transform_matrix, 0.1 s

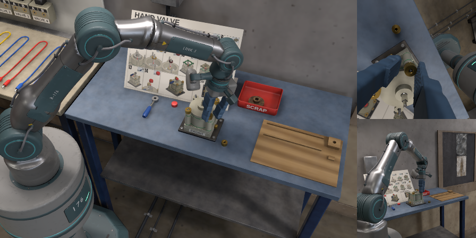R 509 326 111, -16 -14 -98, -73 -65 21, 29. Base. Camera 730 -508 1055, -24 62 -75, 94 35 -1
matrix: 0.666 -0.730 -0.157 0.509 -0.746 -0.650 -0.141 0.326 0.001 0.211 -0.978 0.111; gripper: 0.029
base: 0.000 0.000 0.000

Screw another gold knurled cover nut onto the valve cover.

matrix: 0.659 -0.735 -0.159 0.510 -0.752 -0.644 -0.141 0.325 0.002 0.212 -0.977 0.110; gripper: 0.000
